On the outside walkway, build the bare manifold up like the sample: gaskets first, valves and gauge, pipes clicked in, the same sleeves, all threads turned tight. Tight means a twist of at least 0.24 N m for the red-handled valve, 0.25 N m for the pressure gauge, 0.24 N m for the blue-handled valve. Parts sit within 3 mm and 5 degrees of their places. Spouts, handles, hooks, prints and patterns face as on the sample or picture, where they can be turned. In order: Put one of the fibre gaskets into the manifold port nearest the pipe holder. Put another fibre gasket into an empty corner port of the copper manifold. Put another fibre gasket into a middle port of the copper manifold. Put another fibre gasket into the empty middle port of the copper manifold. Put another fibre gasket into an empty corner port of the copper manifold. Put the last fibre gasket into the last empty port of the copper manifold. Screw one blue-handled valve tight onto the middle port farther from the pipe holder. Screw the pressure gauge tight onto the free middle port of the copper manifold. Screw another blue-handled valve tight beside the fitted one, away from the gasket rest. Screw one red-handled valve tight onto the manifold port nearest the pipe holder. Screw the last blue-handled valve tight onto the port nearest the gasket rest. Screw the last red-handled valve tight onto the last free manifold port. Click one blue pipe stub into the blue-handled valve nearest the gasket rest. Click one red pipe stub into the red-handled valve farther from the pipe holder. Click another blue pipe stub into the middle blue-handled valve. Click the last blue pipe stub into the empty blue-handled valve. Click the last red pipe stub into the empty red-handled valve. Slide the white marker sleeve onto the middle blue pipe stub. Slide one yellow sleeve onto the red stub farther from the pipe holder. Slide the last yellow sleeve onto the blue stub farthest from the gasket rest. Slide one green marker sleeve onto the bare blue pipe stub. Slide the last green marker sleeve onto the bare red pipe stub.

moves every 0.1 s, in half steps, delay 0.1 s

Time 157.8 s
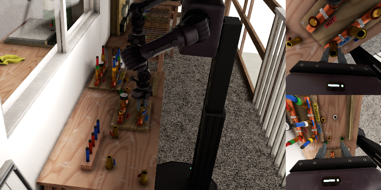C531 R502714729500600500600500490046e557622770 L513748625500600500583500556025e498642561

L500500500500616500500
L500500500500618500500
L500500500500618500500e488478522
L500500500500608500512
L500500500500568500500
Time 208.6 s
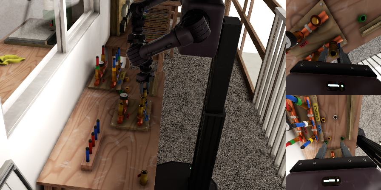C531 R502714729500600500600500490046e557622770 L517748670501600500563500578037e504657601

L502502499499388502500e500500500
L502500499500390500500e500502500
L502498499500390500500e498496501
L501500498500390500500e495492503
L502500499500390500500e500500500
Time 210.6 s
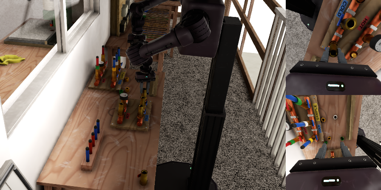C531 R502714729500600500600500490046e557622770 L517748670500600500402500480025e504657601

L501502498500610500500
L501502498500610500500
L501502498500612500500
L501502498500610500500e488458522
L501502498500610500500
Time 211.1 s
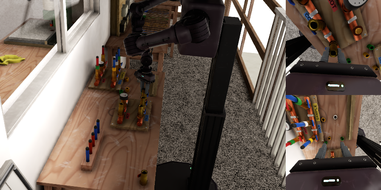C531 R502714729500600500600500490046e557622770 L517748670500600500433500575025e499647606

L501502498500612500500
L501502498500610500500e496476514
L501502498500610500500e499492504
L501502498500610500500e501504498
L501502498500612500500e499502496
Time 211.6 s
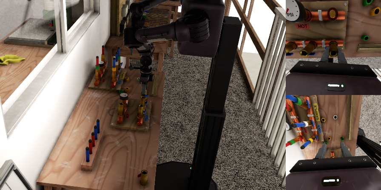C531 R502714729500600500600500490046e557622770 L517748670500600500531500595025e498639610

L501502498500612500500e500500500
L501502498500610500500e500500500
L501502498500610500500e500502500
L500502500500610500500e501500502
L500502500500610500500e501498504
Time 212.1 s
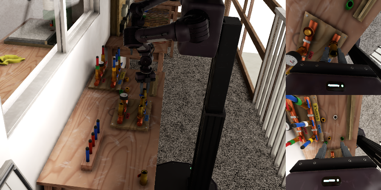C531 R502714729500600500600500490046e557622770 L517748670500600500598500520025e498639610

L502502499500610500500e501500502
L502502499500612500500e501504498
L502502499500612500500e502506501
L502502499500610500500e501498504
L502502499500610500500
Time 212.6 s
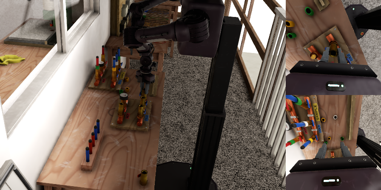C531 R502714729500600500600500490046e557622770 L517748670500600500567500426025e498639610

L502502499500604500512
L502502499500566500500
hold
hold
hold
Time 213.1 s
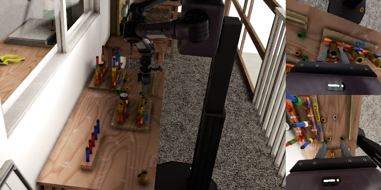C531 R502714729500600500600500490046e557622770 L517748670500600500512500401037e498634614

hold
L502498499500492500500
L502500499500452500500
L501500498500408500500
L499500498500388500500
L501500498500384500500
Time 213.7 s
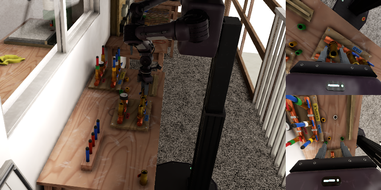C531 R502714729500600500600500490046e557622770 L517748670501600500547500412037e498638611

L503502497499384502500
L503502497499384502500
L501500498500384500500
L501500498500384500500
L501500498500384500500
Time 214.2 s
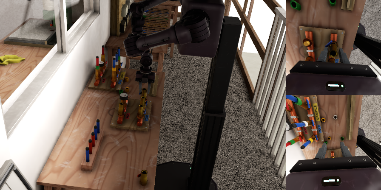C531 R502714729500600500600500490046e557622770 L517748670500600500600500501037e500649604

L502500499500384500500
L502502499500384500500
L502502499499384502500e512522493
L502500499499384502500e502504501
L502498499500384500500e500500500
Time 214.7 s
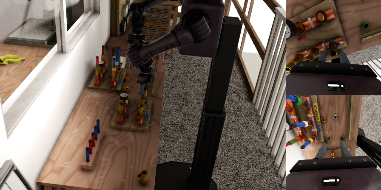C531 R502714729500600500600500490046e557622770 L517748670500600500544500590037e504658600

L501500498500384500500e501502498
L501502498500384500500e499498502
L503500497500382500500e499498502
L502500499500382500500e502502501
L502500499500384500500e499500502
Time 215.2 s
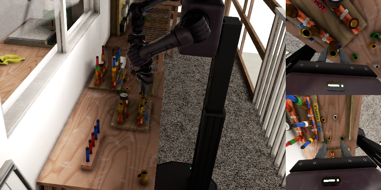C531 R502714729500600500600500490046e557622770 L517748670500600500440500580037e504658600

L501500498500392500463e499500502
L501500498500432500500
hold
hold
hold
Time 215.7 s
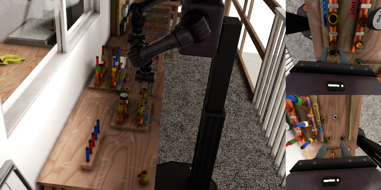C531 R502714729500600500600500490046e557622770 L517748670500600500402500518028e505659600

hold
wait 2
L501500498500548500500
L501500498500598500500e482466514
L501500498500616500500
L501500498500618500500
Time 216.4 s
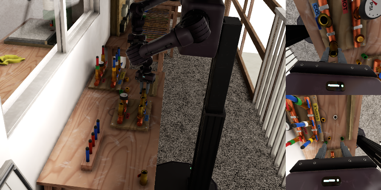C531 R502714729500600500600500490046e557622770 L517748670500600500414500551025e503655602

L501500498500618500500
L501500498502618501500e486456523
L501500498502616501500
L501500498500616500500
L501500498502616501500
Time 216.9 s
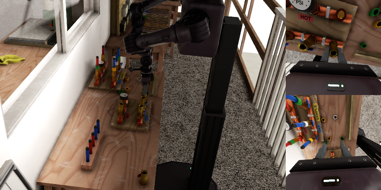C531 R502714729500600500600500490046e557622770 L517748670500600500507500600025e499644607

L501500498502618501500e495478511
L500500500502618501500e499496504
L500500500502616501500e500502500
L500500500502616501500e501502498
L500500500502616501500e501502498
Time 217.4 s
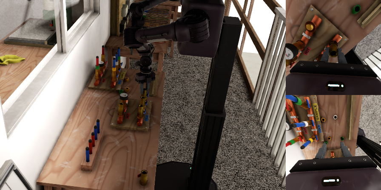C531 R502714729500600500600500490046e557622770 L517748670500600500592500539025e498640610

L502500501500616500500e501502498
L502500501500618500500e499498502
L502500499500618500500e499496502
L502500499501616498500e500500500
L502500499501616498500
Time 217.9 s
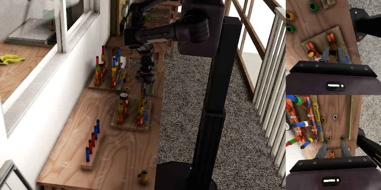C531 R502714729500600500600500490046e557622770 L517748670500600500576500435025e498639610

L502500499501608498512e499472520
L502500499500568500500
L502500499500524500500
hold
L502500499500500500500
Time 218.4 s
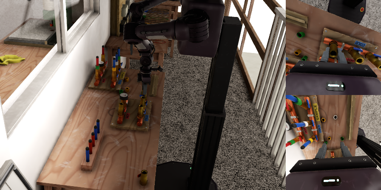C531 R502714729500600500600500490046e557622770 L517748670500600500513500401025e498635613

hold
L501500498500492500500
L501500498500450500500
L501502496500408500500
L503502497500388500500
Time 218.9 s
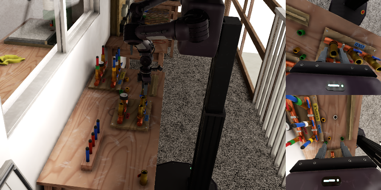C531 R502714729500600500600500490046e557622770 L517748670500600500528500404037e498637612

L502500499500384500500
L502500499500384500500
L501500498500384500500
L501500496500384500500
L502500499499384502500
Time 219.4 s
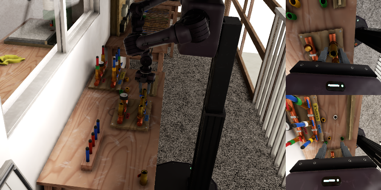C531 R502714729500600500600500490046e557622770 L517748670501600500598499479037e500648605

L501502498499384502500
L502502499502384501500
L501500498500384500500
L502500499500384500500e510518494
L502500499499384502500e500500500
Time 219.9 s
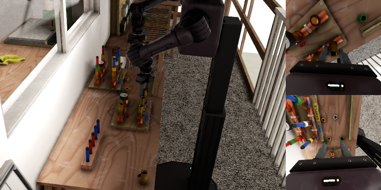C531 R502714729500600500600500490046e557622770 L517748670500600500563500578037e505658600

L501500498499384502500e497496503
L501500498500384500500e500500500
L502500499500384500500e500502500
L503500497500382500500e499498502
L503500497500384500500e500500500
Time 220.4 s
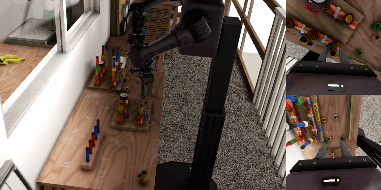C531 R502714729500600500600500490046e557622770 L517748670500600500459500591037e505659600

L501500498500384500500e500498500
L502502499500392500463e497494503
L502500499500432500500
hold
hold
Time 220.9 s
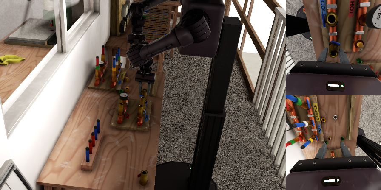C531 R502714729500600500600500490046e557622770 L517748670500600500402500520037e504658600

hold
hold
L501500498500508500500
L501500498500544500500
L501502498500586500500
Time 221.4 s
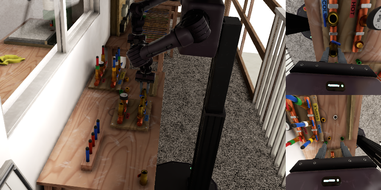C531 R502714729500600500600500490046e557622770 L517748670500600500402500521025e504658601

L501502498500604500500e481464516
L501502498500606500500
L501502498500606500500
L501502498500608500500
L501502498500608500500
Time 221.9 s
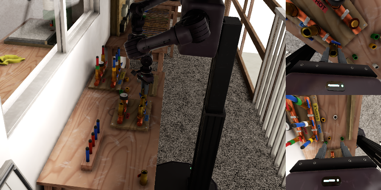C531 R502714729500600500600500490046e557622770 L517748670500600500457500590025e500650604

L501502498500606500500e489458524
L501502498500608500500
L501502498500608500500e496476514
L501502498500606500500e499494504
L501502498500606500500e499498502
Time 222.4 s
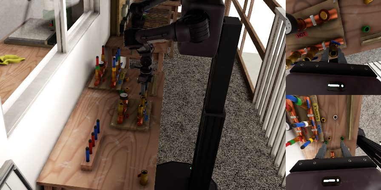C531 R502714729500600500600500490046e557622770 L517749670500600500554500584025e498640610

L501502498500608500500e499498502
L500502500500608500500e502504501
L500502500500608500500e501502498
L502502499500608500500e500498500
L502502499500608500500e499496502
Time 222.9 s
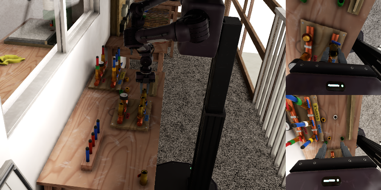C531 R502714729500600500600500490046e557622770 L517749670500600500600500498025e498640610

L502502499500608500500e501502502
L502502499500608500500e502506501
L502502499500604500500e501496504
L502500499500590500500
L502500499500572500500
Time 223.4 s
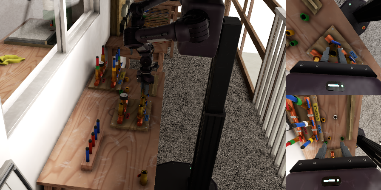C531 R502714729500600500600500490046e557622770 L517749670500600500552500415025e498639611

L502500499500548500500
L502500499500530500500
L502500499500518500500
hold
L501500498500504500500
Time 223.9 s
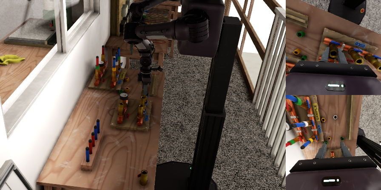C531 R502714729500600500600500490046e557622770 L517749670500600500515500401026e498635613

hold
L501500498500502500514
hold
hold
hold
L501502498500502500500
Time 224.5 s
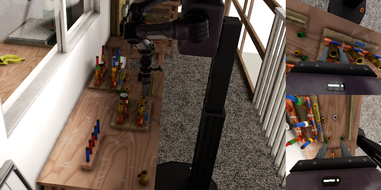C531 R502714729500600500600500490046e557622770 L517749670500600500514500401039e498635614

hold
hold
hold
L502466492500494500500
L503438480500484500506
L502444445500470500500
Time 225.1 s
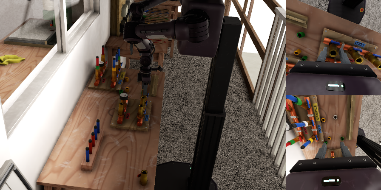C531 R502714729500600500600500490046e557622770 L517746669500600500515500401040e497633613

L502466409500460500500
L500482392500460500500
L502490391500464500500
L502494393500466500500
L504496393500466500500
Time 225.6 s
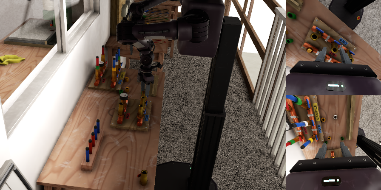C531 R502714728500600500600500490046e557622770 L517737647500600500545500411046e491628590

L504498391500468500500
L502500391498470499500
L502502393500470500500e535502379
L502502393500470500500e555514364
L502504393500470500500e574514363
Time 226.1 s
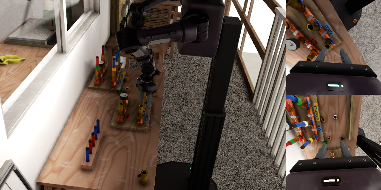C531 R502714729500600500600500490046e557622770 L517736618500600500570500429046e495626560

L502504393500470500500e591508369
L502506391500472500500e604500383
L502508391500472500500e610490399
L502508393500470500500e616488415
L502508393498470499500e614486431
